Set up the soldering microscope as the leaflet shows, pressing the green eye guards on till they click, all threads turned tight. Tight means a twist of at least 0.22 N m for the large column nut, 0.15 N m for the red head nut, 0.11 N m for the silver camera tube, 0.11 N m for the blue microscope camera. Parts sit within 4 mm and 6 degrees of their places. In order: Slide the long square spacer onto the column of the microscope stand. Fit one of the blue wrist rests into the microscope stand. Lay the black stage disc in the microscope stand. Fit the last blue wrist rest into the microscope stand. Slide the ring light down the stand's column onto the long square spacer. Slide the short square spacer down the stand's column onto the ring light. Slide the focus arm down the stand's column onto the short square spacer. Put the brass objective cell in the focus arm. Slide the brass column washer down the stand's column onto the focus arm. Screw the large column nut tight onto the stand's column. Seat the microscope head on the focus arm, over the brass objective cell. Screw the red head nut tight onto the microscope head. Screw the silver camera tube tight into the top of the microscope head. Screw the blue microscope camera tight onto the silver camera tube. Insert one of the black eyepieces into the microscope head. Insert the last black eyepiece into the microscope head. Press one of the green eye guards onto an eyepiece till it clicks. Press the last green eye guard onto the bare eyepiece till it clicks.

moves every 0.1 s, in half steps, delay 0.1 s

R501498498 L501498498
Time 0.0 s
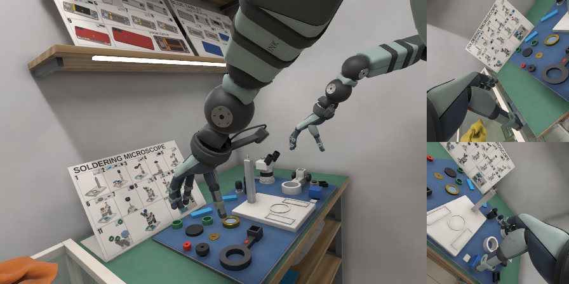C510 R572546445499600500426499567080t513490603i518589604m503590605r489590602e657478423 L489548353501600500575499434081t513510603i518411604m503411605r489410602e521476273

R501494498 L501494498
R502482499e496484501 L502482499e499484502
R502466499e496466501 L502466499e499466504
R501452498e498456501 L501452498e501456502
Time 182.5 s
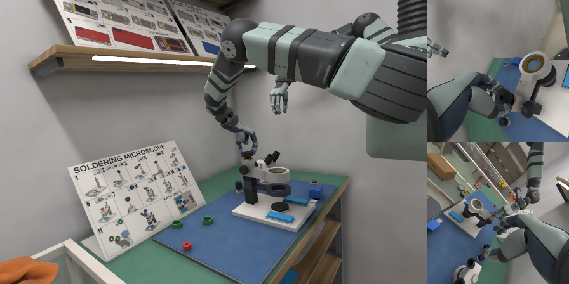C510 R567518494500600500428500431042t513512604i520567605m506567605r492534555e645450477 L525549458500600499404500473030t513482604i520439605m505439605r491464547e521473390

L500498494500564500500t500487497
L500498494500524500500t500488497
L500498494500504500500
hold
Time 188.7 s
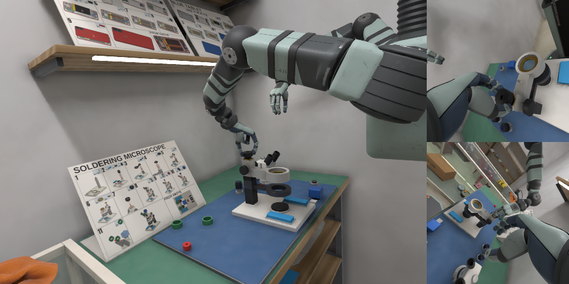C510 R567518494500600500428500431042t513512604i520567605m506567605r492534555e645450477 L525549458500600499401500485031t513482604i520439605m505439605r492464547e521475392

L501498496500522500500t500486497i499507499
Lt499489498i499506499
L501498496500500500500
hold
L501498496t500494499i500503499m500503499
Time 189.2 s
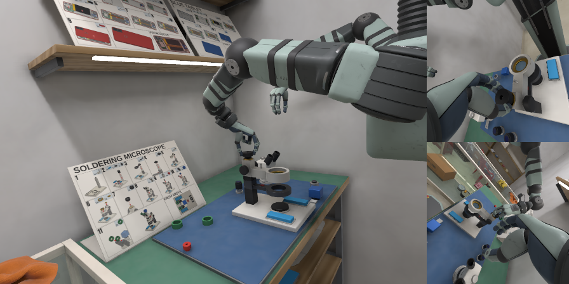C510 R567518494500600500428500431042t513512604i520567605m506567605r492534555e645450477 L525549458500600499400500491031t513482604i519439605m505439606r492464547e522478394

L501498496500498500500t501500500i501500500m500500501
L501498496500492500500t500501500i500499500m500499500
L501498496500486500500
L501500496500472500500i499499500m500499499
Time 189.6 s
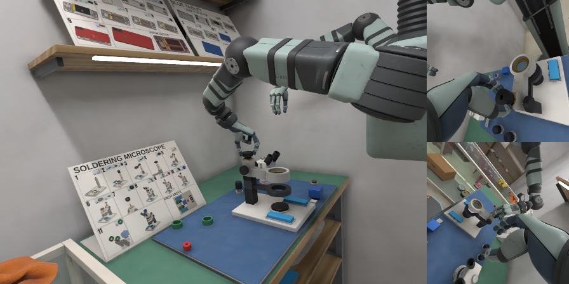C510 R567518494500600500428500431042t513512604i520567605m506567605r492534555e645450477 L525549458500600499401500485034t513484605i520438605m505437606r492464547e521476393

L501500496500454500500t500501500i500498500m500499500
L501498496500432500500t501505500i500495500m500495500
L501498496500410500500t501505500r500501504e488448447
L501498496500396500500
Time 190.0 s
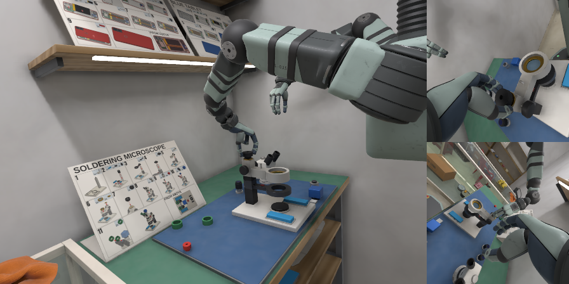C510 R567518494500600500428500431042t513512604i520567605m506567605r492534555e645450477 L525549458501600499420500440042t513488605i519434605m506433606r492464548e520467384

L501498496500392500500t500501500r500501505
L501498498502392501500t499500500r500501504
L502498499502392501500r500501504
L502498499500392500500m500501500
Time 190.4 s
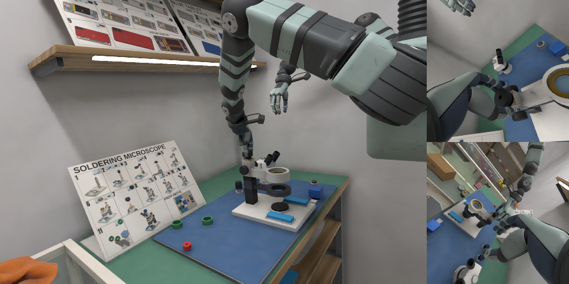C510 R567518494500600500428500431042t513512604i520567605m506567605r492534555e645450477 L526549457501600499488499401044t513489605i519433605m505432606r492466554e523456378

L500498500500392500500
L500498500501392502500
L500498500501390502500
L499498498502408499500
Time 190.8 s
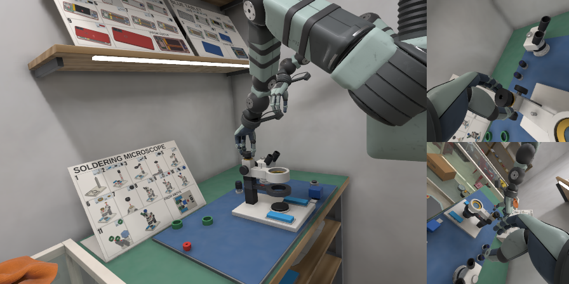C510 R567518494500600500428500431042t513512604i520567605m506567605r492534555e644450477 L526549458501600500570499428043t512489605i519433605m505433606r492466555e538452388

L499498498502442499500
L499500496500472500500
L499500496500490500500
hold
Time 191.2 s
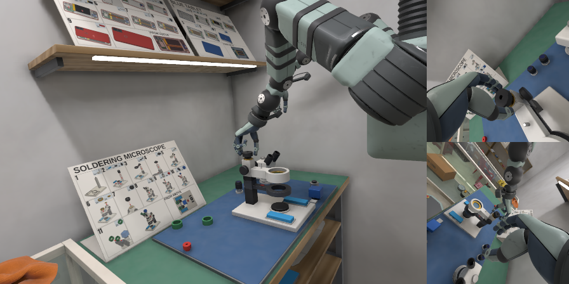C510 R567518494500600500428500431042t513512604i520567605m506567605r492534555e644450477 L525549458501600501582500443043t512489605i519433605m505433606r492466555e544453393

hold
hold
Lt500496500i500503500m500504500
Lt500495500i500505500m500506500
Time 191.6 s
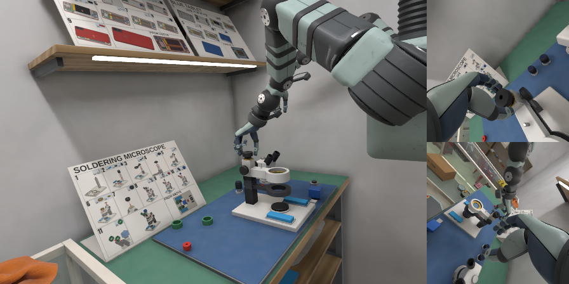C510 R567518494500600500428500431042t513512604i520567605m506567605r492534555e644450477 L526549458501600501582500443042t512488605i519434605m505434606r492466555e544453393

Lt500495500m500506500
Lt500495500i500505500m500501500
Lt500496500i500505500m500500499
Lt500500499i500506500
Lt500495499i500503499m500505499
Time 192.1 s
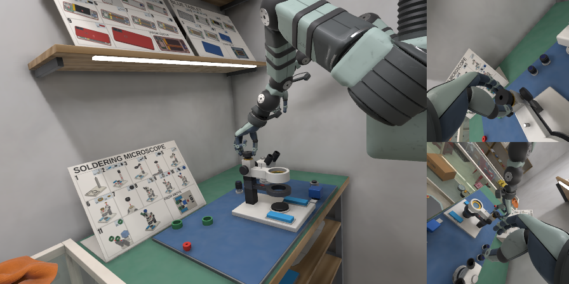C510 R567518494500600500428500431042t513512604i520567605m506567605r492534555e644450477 L525549458501600501582500443033t513484604i520439606m506437605r492466555e544453393

Lt501488497i500505498m500508498r500500498
Lt501483497i499508498m499510498
Lt501486497i499507498m499507498r500500497
L501498496500512500500m500507498
L501498496500534500500r500500498e468498479
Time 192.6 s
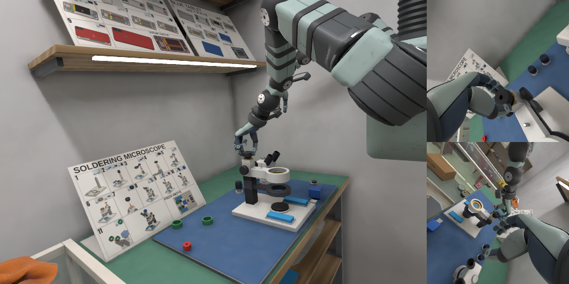C510 R567518494500600500428500431042t513512604i520567605m506567605r492534555e644450477 L525549458501600500578500438030t513482604i520439605m505439605r492466552e543453392

L501498496500562500500i499508499m500508498r500500498
L501498496500588500500t501486497r500500498
L501498496500602500500r500500498
L501500496500606500500t501485497i499509498r500500498
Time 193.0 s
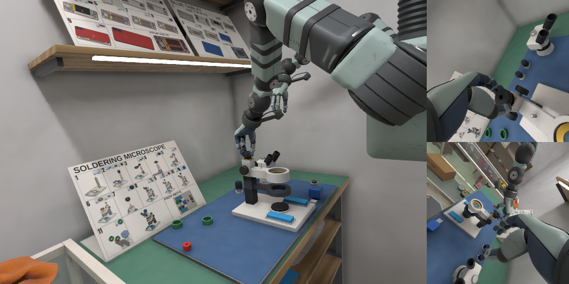C510 R567518494500600500428500431042t513512604i520567605m506567605r492534555e644450477 L525549458501600499524499403030t513482604i519439606m505439605r492466550e530452382

L501500498500608500500m500509498r500499498
L501498498500608500500
L501498496499608498500t501484496r500499499
L501498496501608498500
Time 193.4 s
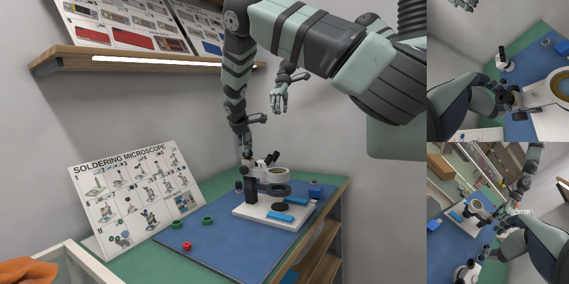C510 R567518494500600500428500431042t513512604i520567605m506567605r492534555e645450477 L525549458501600499456499410030t513482604i519440605m505439606r492465548e521460379

L501498496502610499500
L501498496500608500500t500484496r500499499
L501498496500598500500
L501498496500580500500
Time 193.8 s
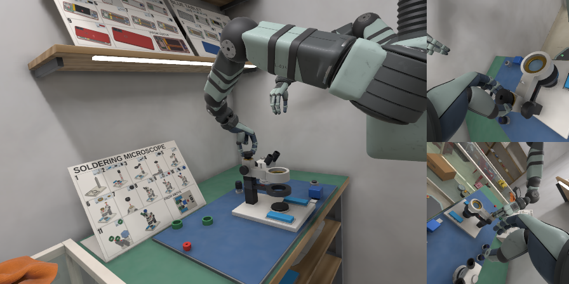C510 R567518494500600500428500431042t513512604i520567605m506567605r492534555e645450477 L525549458501600499406500467030t513482604i519440605m505439606r492464547e520473389

L501498496500552500500
L501498496500522500500
L501498496500506500500
hold
